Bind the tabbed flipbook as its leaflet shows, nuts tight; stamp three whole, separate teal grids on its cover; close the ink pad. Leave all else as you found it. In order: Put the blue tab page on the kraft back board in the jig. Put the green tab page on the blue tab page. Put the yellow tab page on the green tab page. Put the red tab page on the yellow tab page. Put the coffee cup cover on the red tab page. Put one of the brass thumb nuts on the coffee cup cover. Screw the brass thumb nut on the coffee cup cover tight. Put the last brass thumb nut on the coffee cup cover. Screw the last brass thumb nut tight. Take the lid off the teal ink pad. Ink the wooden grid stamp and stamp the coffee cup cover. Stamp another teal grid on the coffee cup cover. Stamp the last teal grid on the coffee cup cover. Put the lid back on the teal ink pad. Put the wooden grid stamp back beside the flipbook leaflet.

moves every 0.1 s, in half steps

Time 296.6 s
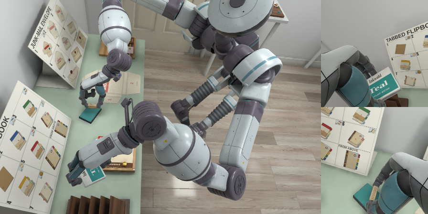C554 R457725408501593462400500498020t522530653i523584654m509556579e469645539 L475672311479597486580526555062t522485653i530403655m506402655e595700317

R487526518
R496532504
R500534500
R500532500e496510493
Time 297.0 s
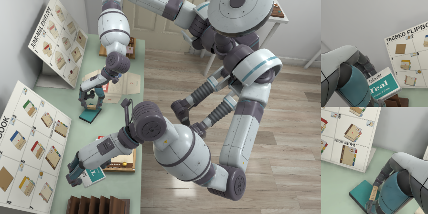C554 R455732410501593463400500498020t522530653i523584654m509556579e469649541 L475673311479597486580526555062t522485653i530403655m506402655e595700317

R500526500
R499518499
R500514500
R500516500
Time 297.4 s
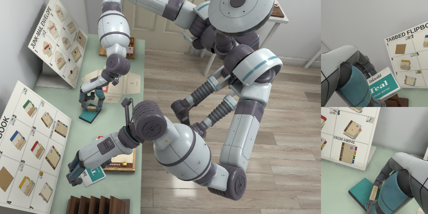C554 R455734410501593462400500498020t522530653i523584654m509556579e469650541 L476672311479597485580526555062t522485653i530403655m506402655e595700317

hold
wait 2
R500510500
R500506500
R500496500
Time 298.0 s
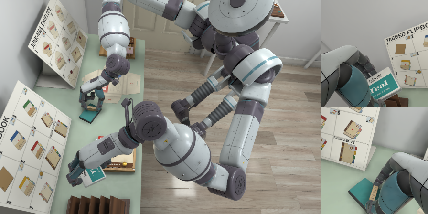C554 R455734410501593462400500498020t522530653i523584654m509556579e469650541 L476673311479597486580526555062t522485653i530403655m506402655e595700317

R500484500
R501464499
R506450495e506472500
R521456475e501472475
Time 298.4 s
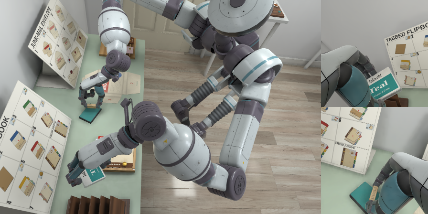C554 R456727410501593462400500498020t522530653i523584654m509556579e469647541 L475672311479597486580526555062t522485653i530403655m506402655e595700317

R535472453e495476447
R552490432e490484419
R558496421e490484405
R564500416e492488395
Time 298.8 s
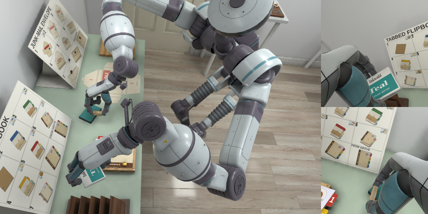C554 R466725396501593463400500498020t522530653i523584654m509556579e468643528 L475673311479597486580526555062t522485653i530403655m506402655e595700317

R565500417e496490394
R565500417t500520495e499496397
R564498419e505494397
R564500419e511494394
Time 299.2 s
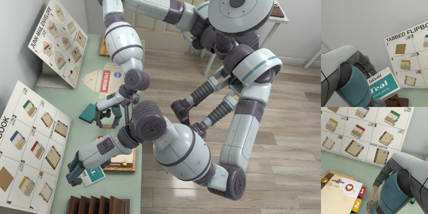C554 R479725380501593463400500498020t521530653i523584654m509556579e468641506 L475673311479597485580526555062t522485653i530403655m506402655e595700317

R564502419
R564500419
R560502424
R543510443
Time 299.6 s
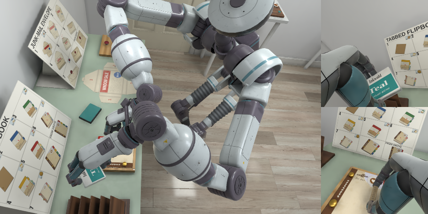C554 R490725366501593463400500498020t521530653i523584654m509556579e471641486 L475673311479597486580526555062t522485653i530403655m506402655e595700317

R525522465 Lm499507498
R510528488
R503528497
R500524500
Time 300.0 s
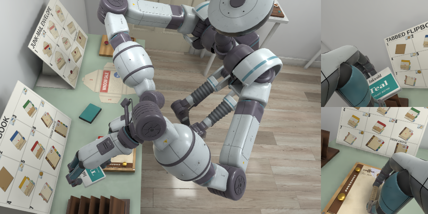C554 R494730361501593463400500498020t521530653i523584654m509556579e472645480 L475673311479597486580526555062t522485653i529403655m505402654e595700317

R500518500e502506493
R500512500
R500514500
R499514499
hold
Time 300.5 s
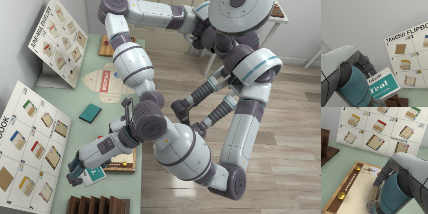C554 R494731361501593462400500498019t521530653i523584654m509556579e472645479 L476672311479597485580526555062t522485653i529403655m505402654e595700317

hold
R500508500
R500502500
R500494500
R499482501t503520495
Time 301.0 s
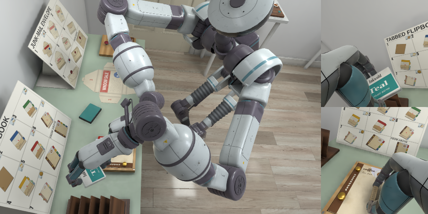C554 R494730361501593463400500498020t521530653i523584654m509556579e472645480 L475673311479597486580526555062t522485653i529403655m505402654e595700317

R488468508
R475462520
R449472539500502500500
R429486556e485490577
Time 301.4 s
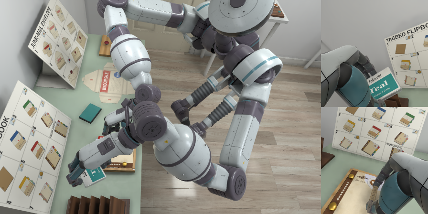C554 R487724366500593463400500499020t522530653i523584654m509556579e471642486 L476672311479597486580526555062t522485653i529403655m505402654e595700317

R416496565500504500500e484496586 Lt500480498
R413498565e486498590
R413498565500504500500e489504587
R413494562e491504587
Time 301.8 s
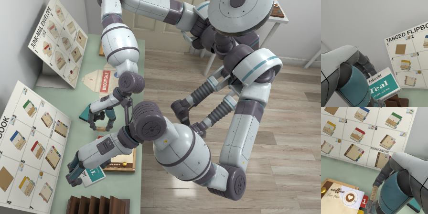C554 R469724379500593462400500501020t522530653i523584654m509556579e468641504 L475672311479597486580526555062t521485653i529403655m505402654e595700317

R414498564e494508585
R413498562500502500500e499504578
R412500561500504500500
R410498556500504500500
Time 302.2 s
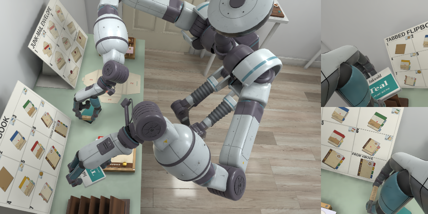C554 R451723391499593463400500503020t522530653i523584654m509556579e467643520 L475673311479597486580526555062t521485653i529403655m505402654e595700317

R411498554500504500500
R411500554e504510557
R408502551e506504547
R407502546499504501500
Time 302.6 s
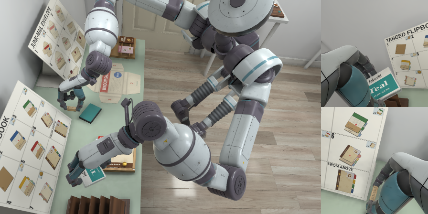C554 R433723402499593463400500504020t522530653i523584654m509556579e468645532 L475672311479597486580526555062t521485653i529403655m505402654e595700317

R404504538
R403504531500504500500
R406508528
R417512526
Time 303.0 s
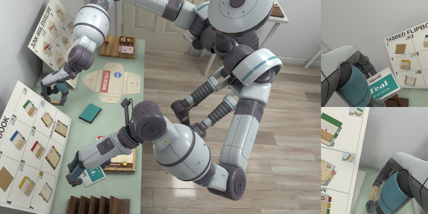C554 R414725408498593463400501506020t522530653i523584654m509556579e468648536 L475673311479597486580526555062t521485653i529403655m505402654e595700317

R446524518499502501500e497514500
R474534508e497512497
R493544501
R499544499
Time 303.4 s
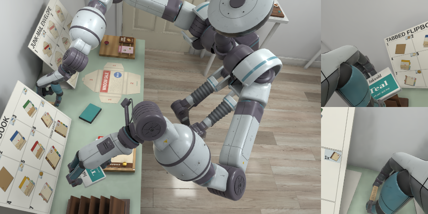C554 R408732409498593463400501507020t522530653i523584654m509556579e467651536 L475673311479597486580526555062t521485653i529403655m505402654e595700317

R500538500
R501528499
R503520500
R501512499
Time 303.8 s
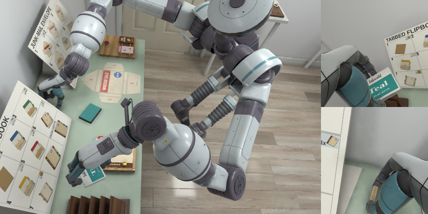C554 R408737409498593462400500507020t522530653i523584654m509556579e467654535 L475673311479597486580526555062t521485653i529403655m505402654e595700317

R500504500
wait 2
Rt501510498i502490498
Rt500501500i500499500
Rt500499500i500501500
hold
Rt500499500i500501500
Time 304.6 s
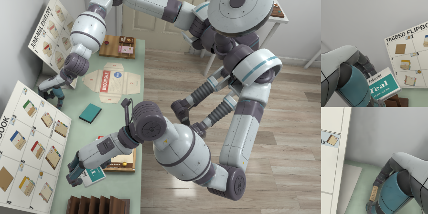C554 R408738409497593462400500507023t522528653i523586654m509556579e467654535 L475673311479597486580526555062t521485653i529403655m505402654e595700317

hold
Rt500496500i499505500m500500501
Rt500491500i499510500m500499506
Ri499510500m500498509
Rm500498509
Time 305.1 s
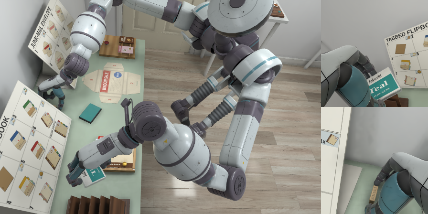C554 R408738409497593462400500507034t521520653i522595655m509554584e467654535 L475673311479597486580526555062t521485653i529403655m505402654e595700317

Ri500502500m500500507
Rm500501505
hold
hold
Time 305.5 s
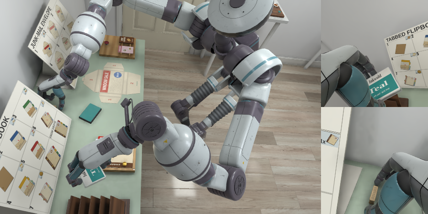C554 R408738409497593462400500507037t522518653i522597655m509554592e467654535 L475673311479597486580526555062t521485653i529403655m505402654e595700317

hold
R500492500 L495508513500504500500
R500480500 L491518528500510497500
R503464503501498501500m500500501 L484536553500518494500
R508452512504494504500e508472517 L478546573500524494500
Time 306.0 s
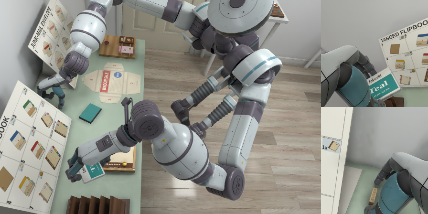C554 R408734409497593463400500507037t522518653i522597655m509554593e467653536 L474676316480597487583524550062t521485653i529403655m505402654e594702318

R522442532511486515500e514464539 L473556588502528493500
R536438554518478525500e522462564 L473558591500530492500
R551440575523468533500 L473560591500532492500t500479498m501507499
R558442585526464536500e535500610 L472558592500532492500
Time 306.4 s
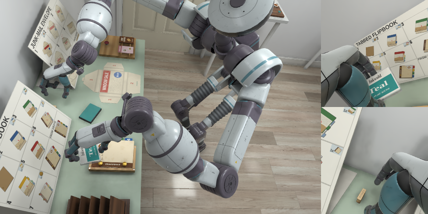C554 R415722419487595471402484492037t522518653i522597655m509554593e471646548 L468688334483598491593520531062t521485653i529403655m505402654e590708322

R559444590527462538500e541508617 L472560592503532492500
R555448585527464535500e543520610 L472560592503532492500
R545458565520470528500e538526590 L472562590500532492500
R530472543515480519500e528524565 L472560590500530492500
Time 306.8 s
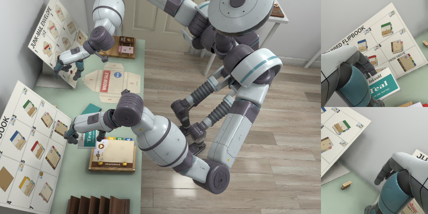C554 R425711436469593482413464465037t522518653i522597655m509554593e479650569 L463700353487599495599513510062t520485653i530403655m506402654e585714327

R515490522508490509500 L470560591502530493500
L470562591503530492500
L472558584502530493500
L473554580502528493500
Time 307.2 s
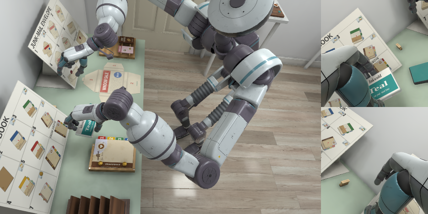C554 R426710439466593484417462460037t522518653i522597655m509554593e481651573 L457713371492600497599508489062t520485653i530403655m506402654e578719334

L478546573502524493500
L481542567500522494500
L481540562502522496500
L481540559502520496500e475508526
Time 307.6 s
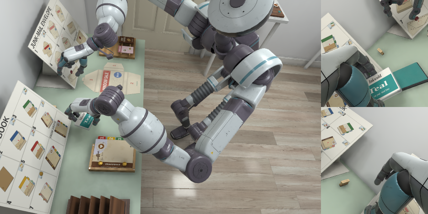C554 R427710439466593484417462460037t522518653i522597655m509554593e481651573 L453722385496600499596503473062t520485653i530403655m506402654e571722340

L481538556502518496500e475504523
L483532555502518496500e475506526
L487526542502514496500t502479498
L492516527500510497500
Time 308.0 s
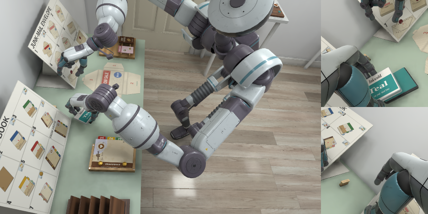C554 R426710439466593484417463460037t522518653i522597655m509554593e481651573 L449728396500600500592500461062t521485653i530403655m506402654e566723345

L497510511
L498504504
hold
hold
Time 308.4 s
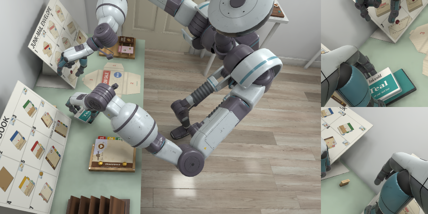C554 R426710439466593484417463460037t522518653i522597655m509554593e481651573 L449730397500600500591500459062t521485653i530403655m506402654e566723346

hold
hold
hold
L503498500
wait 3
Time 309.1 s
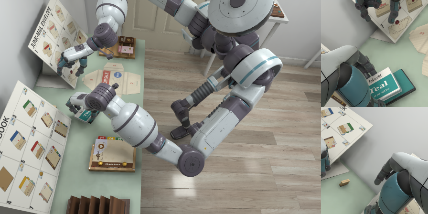C554 R427710439466593484417463460037t522518653i522597655m509554593e481651573 L449729398500600500591500459062t521485653i530403655m506402654e566723346

L501506507
L505510514
L512518524500498500500t503479498
L513520529503496500500
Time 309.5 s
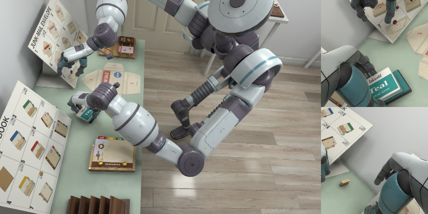C554 R426710439466593484417463460037t522518653i522597655m509554593e481651573 L451732401500600500592500460062t522485653i530403655m506402654e566725347

L513524526
L508520517
L504516507
L500510503
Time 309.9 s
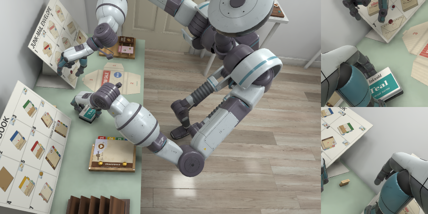C554 R426710439466593484417463460037t522518653i522597655m509554593e481651573 L452735404500600501592500461062t522485653i530403655m506402654e568728348

hold
hold
L500500500
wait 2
L500502500t501475497i500515498m500508498
L500506500i500516498
L501508499t501474497m500509498
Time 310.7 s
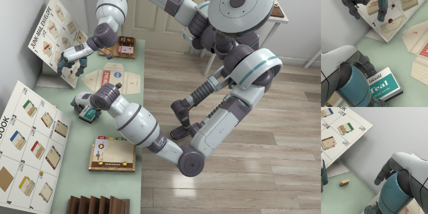C554 R426710439466593484417463460037t522518653i522597655m509554593e481651573 L452737404500600501592500461062t522485653i530403655m506402654e568729348

L501510499497498500500
L501508499
L500510500
L500514500
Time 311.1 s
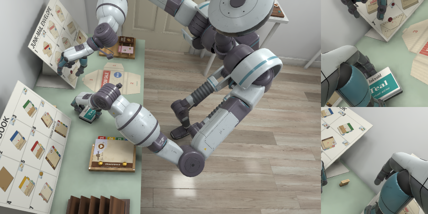C554 R427710439466593484417462460037t522518653i522597655m509554593e481651573 L452737404499600500592500462062t522485653i530403655m506402654e568729348

hold
L501516499
L500520500
L500522500
L499502499500500500500
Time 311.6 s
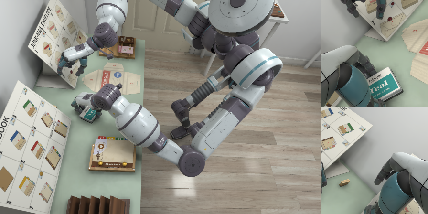C554 R427710439466593484417462460037t522518653i522597655m509554593e481651573 L452738404499600500592501462062t522485653i530403655m506403654e569730348

L499494499500500500500
hold
hold
hold
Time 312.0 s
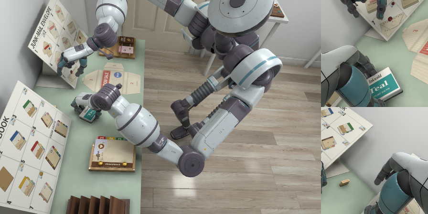C554 R426710439466593484417463460037t522518653i522597655m509554593e481651573 L452738404499600500592500462062t522485653i530403655m506402654e569730348

hold
Lt501476497i499515498
Lt500488499i500507499m500504499
L501498499t500501500i501500500m500500501
Li500499500m500499500
Li500499500
